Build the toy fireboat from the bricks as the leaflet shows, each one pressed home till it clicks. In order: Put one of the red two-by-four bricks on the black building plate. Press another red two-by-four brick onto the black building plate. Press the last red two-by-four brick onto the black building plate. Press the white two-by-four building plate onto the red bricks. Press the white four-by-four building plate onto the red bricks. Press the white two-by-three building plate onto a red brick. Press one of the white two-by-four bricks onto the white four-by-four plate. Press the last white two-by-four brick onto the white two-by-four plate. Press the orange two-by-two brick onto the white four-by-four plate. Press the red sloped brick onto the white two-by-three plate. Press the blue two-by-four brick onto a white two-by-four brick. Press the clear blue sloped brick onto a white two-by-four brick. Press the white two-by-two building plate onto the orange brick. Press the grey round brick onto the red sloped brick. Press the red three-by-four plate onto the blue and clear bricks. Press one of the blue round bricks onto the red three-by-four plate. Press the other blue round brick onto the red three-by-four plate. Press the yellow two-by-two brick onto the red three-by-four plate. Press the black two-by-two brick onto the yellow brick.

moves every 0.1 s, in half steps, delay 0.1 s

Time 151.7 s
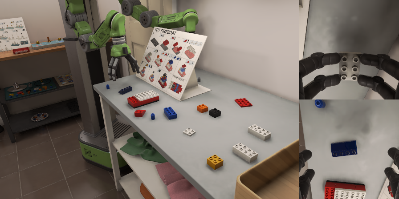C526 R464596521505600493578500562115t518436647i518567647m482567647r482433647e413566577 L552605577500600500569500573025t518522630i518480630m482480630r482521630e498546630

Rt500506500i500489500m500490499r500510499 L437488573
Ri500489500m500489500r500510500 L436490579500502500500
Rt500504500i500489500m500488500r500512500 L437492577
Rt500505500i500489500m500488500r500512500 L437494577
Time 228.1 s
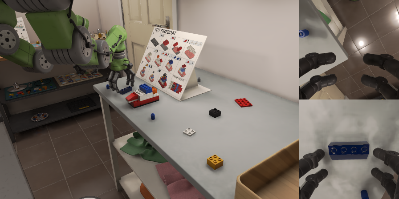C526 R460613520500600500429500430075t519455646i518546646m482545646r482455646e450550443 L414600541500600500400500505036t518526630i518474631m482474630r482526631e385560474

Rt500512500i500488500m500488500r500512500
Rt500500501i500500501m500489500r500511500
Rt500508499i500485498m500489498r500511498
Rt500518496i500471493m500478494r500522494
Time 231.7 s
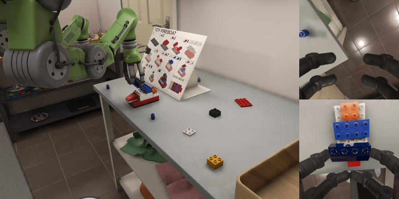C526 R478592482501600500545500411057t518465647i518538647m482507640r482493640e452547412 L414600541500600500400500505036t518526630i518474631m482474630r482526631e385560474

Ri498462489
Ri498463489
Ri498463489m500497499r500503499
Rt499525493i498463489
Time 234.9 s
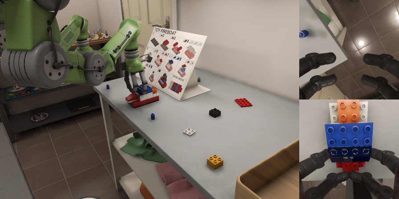C526 R480602482501600501549500413057t519465646i518538646m482507640r482493640e452551410 L414599541500600500400500505036t518526630i518474631m482474630r482526631e385560474

Rt500525494m500497499r500503499
R499530492t500519496i500472495m500498499r500502499
R499524492t500507499i500490500m500499500r500501500
R499518494t500499500i500500501m500501500r500499500
R499510496t500499500i500501500
R502494498t500499500i500502500m500502500r500498500
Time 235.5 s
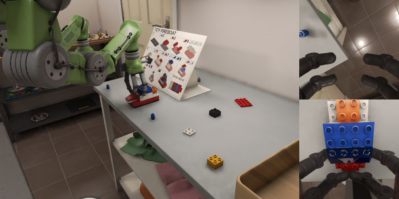C526 R479603481500600499549500413060t519463646i518540646m482507640r482493640e452552411 L414600541500600500400500505036t518526630i518474631m482474630r482526631e385560474

R500488498t500499500i500502500m500503500r500497500
R498488498t500495500i500505500m500509502r500491502
Rt500489500i500511500m500524505r500476505
R500496498t500487500i500512500m500533506r500467506
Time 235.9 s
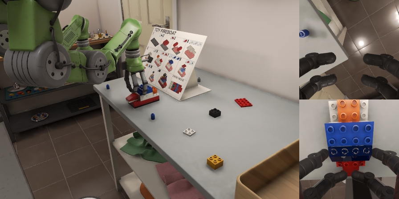C526 R479601482499600499549500413067t519460646i518544646m482513641r482487641e452551411 L414600541500600500400500505036t518526630i518474631m482474630r482526631e385560474

R502494498t500492500i500508500m500528504r500472504
R500488498t500499500i500502500m500518501r500482501
R500474498t500503500i500498500m500508500r500492500
R500462498i500496500m500504500r500496500
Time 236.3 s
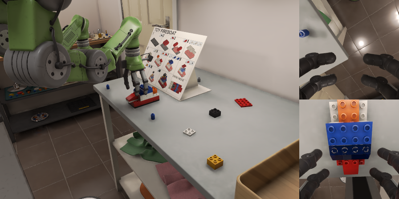C526 R480599482499600499549500413086t519451646i518553646m482544646r482456646e452550411 L414600541500600500400500505036t518526630i518474631m482474630r482526631e385560474

R500474498i500495500
Ri500496500
R500498498
hold
Rm500501500r500499500
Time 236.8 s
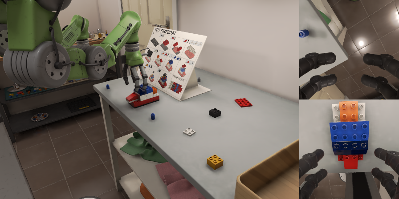C526 R480595482499600499549500413079t519453646i518548646m482546646r482454646e452547412 L414600541500600500400500505036t518526630i518474631m482474630r482526631e385560474

Rt500496501i500503501m500505501r500495501
Rt500487502i500512502m500513502r500487502
Rt500478501i500520501m500521501r500479501
Rt500481499i500521499m500521499r500479499
Rt500487498i500515498m500515498r500485498
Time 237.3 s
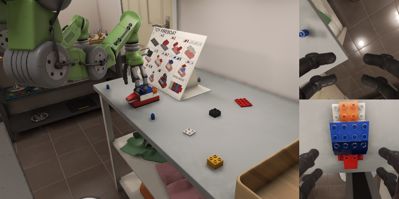C526 R480595482499600499549500413103t519440648i518559648m482559648r482441648e452547412 L414600541500600500400500505036t518526630i518474631m482474630r482526631e385560474

hold
Rt499496499
hold
Rt500499500
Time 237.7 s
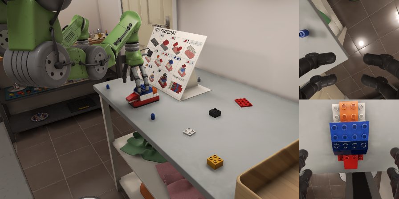C526 R480595482499600499549500413126t519427646i518573646m482573647r482427647e452547412 L414600541500600500400500505036t518526630i518474631m482474630r482526631e385560474

R501498494500502500500t500506500i500497500m500497500r500503500
R515494477500512500500t500512500i500491500m500491500r500509500
R532490457500526500500t500513500i500488500m500488500r500512500
R548492436500540500500t500510500i500488500m500489500r500511500
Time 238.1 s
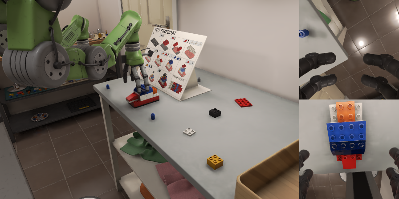C526 R481594480499600499545499411122t518432646i518570647m482570647r482430647e452547411 L414600541500600500400500505036t518526630i518474631m482474630r482526631e385560474

R558496422500548500500t500507500i500489500m500489500r500511500
R563500415500550498500i500488500m500489500r500511500
R563500415500550498500t500504500i500488500m500489500r500512500
R563502415498552500500t500505500i500488498m500489499r500511499
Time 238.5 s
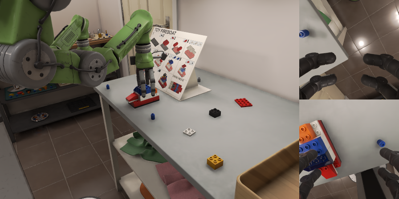C526 R493593464499600500513500401095t518443646i518555647m482555647r482445647e452549401 L414600541500600500400500505036t518526630i518474631m482474630r482526631e385560474

R562506417498552500500t500507500i500488493m500489495r500512494
R564510417498552498500t500508500i500487488m500488490r500512489
R564514417498550498500t500509499i500488486m500487485r500513485
R562522417498550498500t500509495i500491490m500489488r500510489
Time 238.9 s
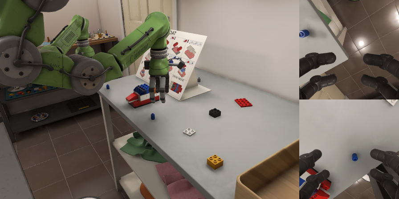C526 R507595446499600501474500403071t518451647i518538640m482540642r482461641e452551395 L414600541500600500400500505036t518526630i518474631m482474630r482526631e385560474

R560526420498550498500t500509491i500497495m500496493r500504494e508512489
R555530426500548498500t500509488i500498498m500497498r500503498e511510490
R548534436500544498500t500511491e513516494
R537530452498534498500t500509499i500492498m500492498r500508498
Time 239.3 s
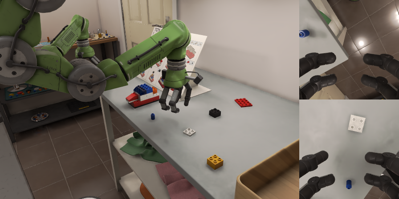C526 R520600429499600501440500420051t518463638i518530630m482531630r482470631e454553392 L414600541500600500400500505036t518526630i518474631m482474630r482526631e385560474

R525522466498524498500t500496504i500499500m500499500r500501500
R513510482t500498500i500501501r500499501
Rt500502495i500498500m500498500r500502500
R498500500500500498500t500510492i500490496m500490496r500510496
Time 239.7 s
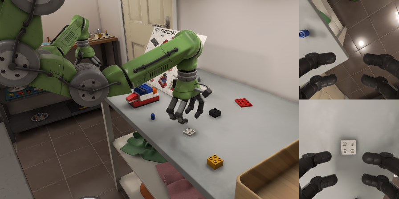C526 R526605421499600501426500433045t518466637i518527630m482527630r482473630e456556391 L414600541500600500400500505036t518526630i518474631m482474630r482526631e385560474

R498500500t500500497i500501500m500501500r500499500
Rt500500498m500505501r500495501
Rt500498500
R496510503
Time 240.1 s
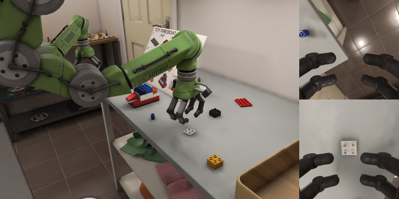C526 R526605421500600500426500433039t518470631i518525629m482525629r482475630e456556391 L414600541500600500400500505036t518526630i518474631m482474630r482526631e385560474

R493520505
R494534503
R496546501
R498546500500500500500
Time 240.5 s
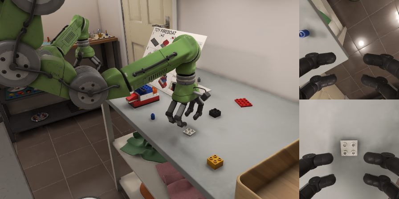C526 R525610422500600500426500433041t518471631i518528630m482529630r482471630e455558391 L414600541500600500400500505036t518526630i518474631m482474630r482526631e385560474

R500536498
R498522498
R498512498t500505500i500498500m500498500r500502500
Rt500507500i500495500m500495500r500505500
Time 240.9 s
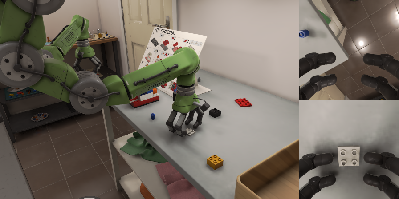C526 R525618422500600500426500433041t518471631i518528630m482529630r482471630e455562391 L414600541500600500400500505036t518526630i518474631m482474630r482526631e385560474

R500502498
R498504498i500496500m500496500r500505500
R498504498i500496500m500496500r500505500
Rt500501500i500496500m500496500
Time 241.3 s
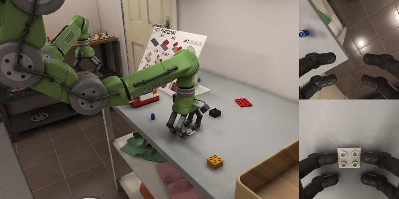C526 R525619422500600500426500433030t518477630i518524630m482525630r482476630e455562391 L414600541500600500400500505036t518526630i518474631m482474630r482526631e385560474

Rt500497500i500501500m500496500r500504500
Rm500496500r500504500
Rm500496500r500504500
Ri500501501m500496501r500504501
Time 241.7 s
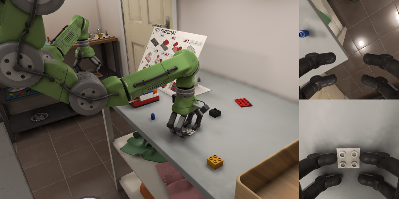C526 R525619422500600500426500433031t518476630i518523630m482520630r482481630e454562391 L414600541500600500400500505036t518526630i518474631m482474630r482526631e385560474

Rm500496501r500504501
Rm500496501r500505501
Rm500495500r500505500
Rm500495500r500505500
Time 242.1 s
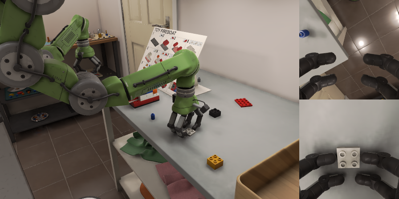C526 R525619422500600500426500433033t518475630i518523630m482516631r482485631e454562391 L414600541500600500400500505036t518526630i518474631m482474630r482526631e385560474

Rm500495500r500505500
Rm500495500r500505500
Rm500495500r500505500
Rm500495500r500505500
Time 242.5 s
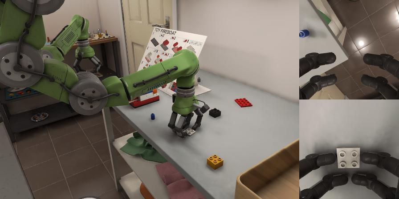C526 R525619422500600500426500433032t518475630i518523630m482510630r482491631e455562391 L414600541500600500400500505036t518526630i518474631m482474630r482526631e385560474

Rt500505500i500499500m500499500r500501500
Rt500508498i500494498m500496497r500504497
Rt500510498i500490497m500492495r500508495
Rt500509497i500488496m500490494r500510494
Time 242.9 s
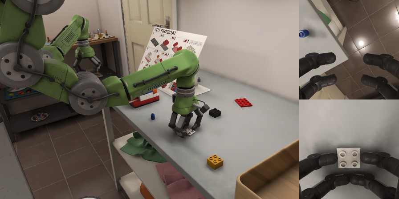C526 R525619422500600500426500433028t518478630i518523630m482507630r482494630e454562391 L414600541500600500400500505036t518526630i518474631m482474630r482526631e385560474

hold
Rt500508497i500488496m500490495r500510495
hold
R500494498
R498486498
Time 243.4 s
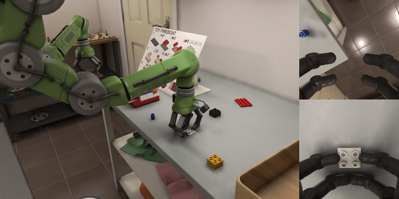C526 R525619422500600500426500433025t518480630i518522630m482506630r482495630e454562391 L414600541500600500400500505036t518526630i518474631m482474630r482526631e385560474

R498480500
R500476500
R500466498
R500458498
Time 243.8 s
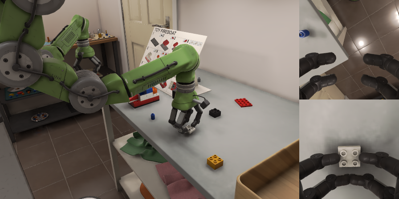C526 R525615422500600500426500433025t518481631i518521631m482506630r482495630e455561391 L414600541500600500400500505036t518526630i518474631m482474630r482526631e385560474

R500460500
R498468498
R498482498
hold
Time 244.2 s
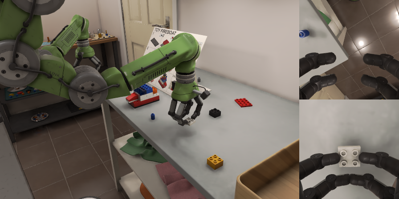C526 R525607422500600500426500433025t518481631i518521631m482506630r482495630e455558391 L414600541500600500400500505036t518526630i518474631m482474630r482526631e385560474

R500498500
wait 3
R498500498
hold
hold
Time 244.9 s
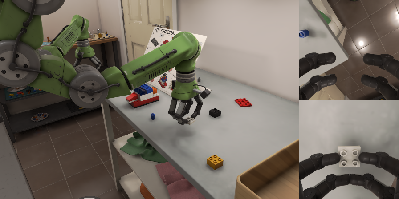C526 R525607422500600500426500433025t518481631i518521631m482506630r482495630e455557391 L414600541500600500400500505036t518526630i518474631m482474630r482526631e385560474

hold
R494486515500514500500
R487474532500528500500
R482466550498540500500
R478462562498550500500
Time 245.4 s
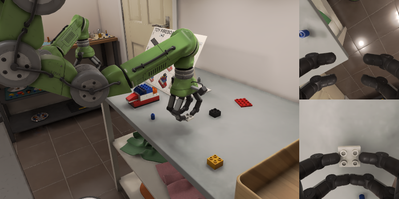C526 R524604425500600500419500441025t518481631i518521631m482506630r482495630e456557392 L414600541500600500400500505036t518526630i518474631m482474630r482526631e385560474

R476466569500552500500
R475472571500552500500
R475478573500552500500
R475482573500552500500e513488532
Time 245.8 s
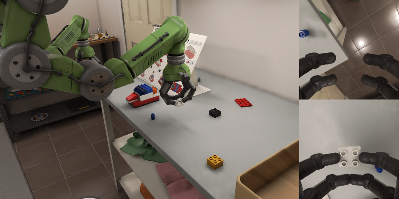C526 R519597441500600499403500476025t518481631i518521631m482506630r482495630e459555398 L414600541500600500400500505036t518526630i518474631m482474630r482526631e385560474

R473486573500552500500e512480535
R473490575500552500500e512486539
R473494575502552502500e513490541
R473494575502552502500e513492543
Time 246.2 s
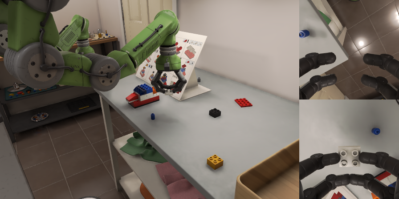C526 R513594457500600497401501516025t518481631i518521631m482506630r482495630e462552406 L414600541500600500400500505036t518526630i518474631m482474630r482526631e385560474

R473496575500552500500
R473498573500552500500
R475498575502552500500
R475500573502552500500
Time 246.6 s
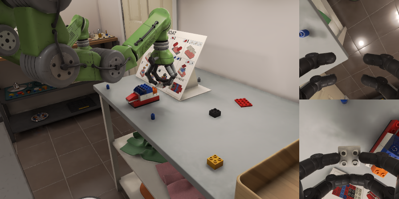C526 R508594474499600497415501553025t518481631i518521631m482506630r482495630e464551416 L414600541500600500400500505036t518526630i518474631m482474630r482526631e385560474

R476504567502550502500
R479512558502544502500
R486518541502534500500
R491520522502524500500
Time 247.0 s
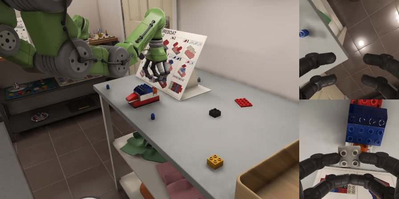C526 R503595490497600497441501580025t518481631i518521631m482506630r482495630e466552427 L414600541500600500400500505036t518526630i518474631m482474630r482526631e385560474

R497512507502512500500
R500504500502504500500
hold
R499498496502500500500
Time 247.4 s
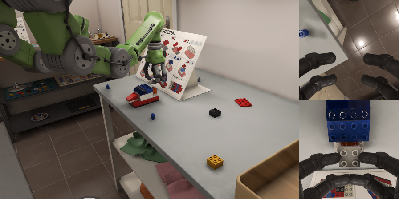C526 R502598494497600498450501587025t518481631i518521631m482506630r482495630e466554429 L414600541500600500400500505036t518526630i518474631m482474630r482526631e385560474

hold
hold
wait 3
R501498496
hold
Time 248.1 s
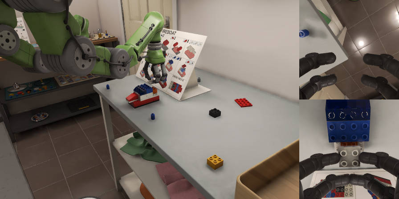C526 R502598493497600498450500587025t518481631i518521631m482506630r482495630e466554429 L414600541500600500400500505036t518526630i518474631m482474630r482526631e385560474

hold
hold
R500504498500500502500
R500510500
R500520500
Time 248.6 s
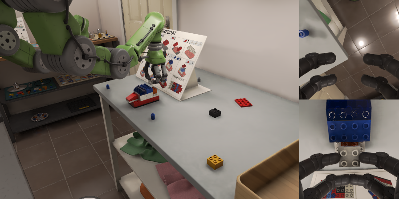C526 R502599493497600498450500587025t518481631i518521631m482506630r482495630e467554429 L414600541500600500400500505036t518526630i518474631m482474630r482526631e385560474

R498526498
R497522496
R497514494
R497508494
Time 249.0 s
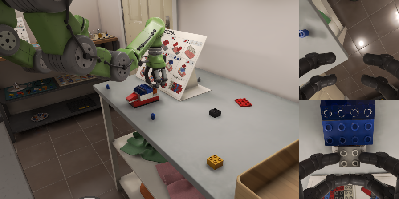C526 R502604493496600498450500587025t518481631i518521631m482506630r482495630e466556429 L414600541500600500400500505036t518526630i518474631m482474630r482526631e385560474

hold
R498502498
hold
R497504496
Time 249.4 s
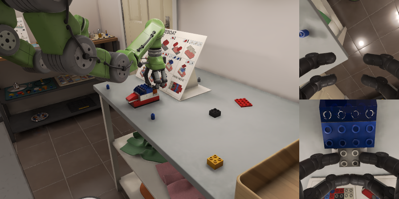C526 R501605493496600498450500587025t518481631i518521631m482506630r482495630e466557428 L414600541500600500400500505036t518526630i518474631m482474630r482526631e385560474

R499506496
R499508496
R499510496
hold
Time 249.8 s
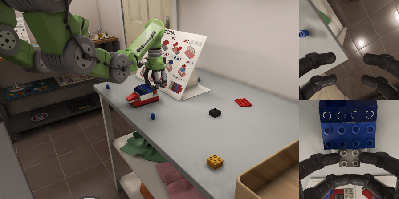C526 R501605493496600499450499587025t518480631i518522631m482506630r482495630e466557428 L414600541500600500400500505036t518526630i518474631m482474630r482526631e385560474

R499510496
hold
hold
R499514496
R499518494
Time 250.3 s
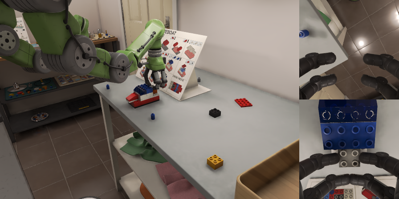C526 R501605493496600499450499587025t518480630i518521630m482506630r482495630e466557428 L414600541500600500400500505036t518526630i518474631m482474630r482526631e385560474

R499518494
R499520494
R497524492
R497526492
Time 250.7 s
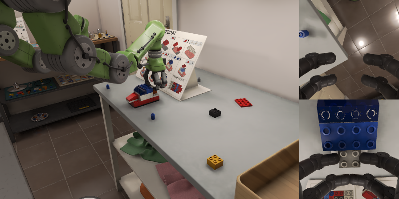C526 R501607493496600499450499587026t518480629i518522629m482506630r482495630e466558428 L414600541500600500400500505036t518526630i518474631m482474630r482526631e385560474

R497526492
hold
hold
hold
Lt500502502i500498502m500498502r500502502
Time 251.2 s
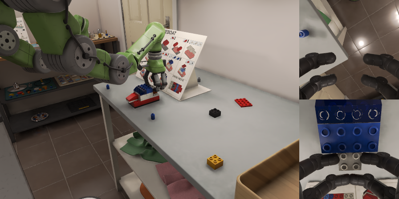C526 R501608493496600499450499587026t518480629i518522629m482506630r482495630e466558428 L414600541500600500400500505036t518526630i518474631m482474630r482526631e385560474

Lt500510509i500488510m500488510r500512510
Lt500525516i500471516m500471517r500529516
Lt500540514i500464514m500464514r500536514
Li500469507m500469507r500531507
Lt500520501i500482501m500482501r500518501
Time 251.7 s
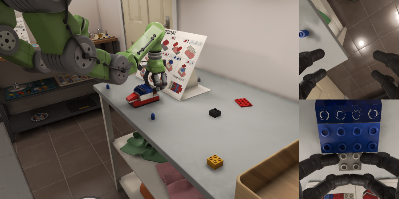C526 R501608493496600499450499587026t518480629i518522629m482506630r482495630e466558428 L414600541500600500400500505088t518552647i518447647m482447647r482553646e385560474

Lt500509499i500490499m500489499r500510499
Rm500491494r500509494 Lt500505499m500495499
Rm500492494r500508494
R499514494t500504499i500494499m500496497r500504497 L507498493500504500500t500492500i500505500m500505500r500495500
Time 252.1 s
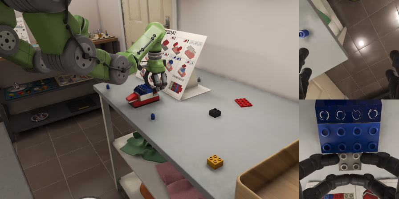C526 R501608493496600499450499587026t518480629i518522629m482506630r482495630e466558428 L414600541500600500400500505126t518573647i518427647m482427647r482573647e385560474

R499512494t500500499i500499500m500501500r500499500 L518498483502512500500t500488500i500511500m500511500r500488500
R499508494t500499500i500501500m500503500r500497500 L530498471502520500500t500489499i500511499m500511499
R499506496t500498500i500501500m500503500r500497500 L540498461504528499500t500492499i500510499m500510499r500490499
R500498498t500498500i500501500m500503500r500497500 L546496456504532499500t500494499i500510499m500510499r500490499e494498477
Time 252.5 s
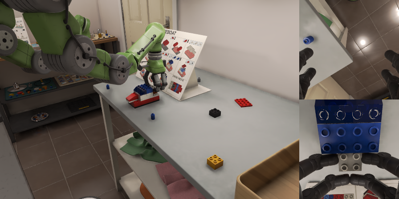C526 R501609493496600498450500587028t518479628i518524629m482508630r482493630e466558428 L418600538500600501401500513110t518563647i518437647m482437647r482563647e385560472

R500494498t500497500i500502500m500503500r500497500 L545498454504532499500t500495500i500512500m500512500r500489500e495498481
R500494498t500492501i500509502m500512500r500488500 L543500455504530497500t500495500i500512500m500513500r500488500e493502483
R500496498t500492502i500510505m500517500r500482500 L543502455504530497500t500494500i500513500m500513500r500488500
R500496498t500496502i500507503 L544502457502532498500t500492500i500512500m500512500r500488500
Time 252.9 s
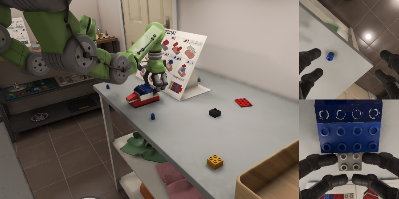C526 R501608493496600498450500587035t518475629i518527630m482513630r482489630e466558428 L428599529501600504407500536090t518556647i518450647m482450646r482551647e384561467

R500496498t500502501i500501500 L546502456502532498500t500492500i500512500m500512500r500488500
R500494498i500498497m500503500r500497500 L544502459504530497500t500491500i500512500m500512500r500488500
R500492498i500496498 L540502459503528495500t500491500i500512500m500512500r500488500
R500480498i500496499 L533504464501524496500t500491500i500512500m500512500r500488500
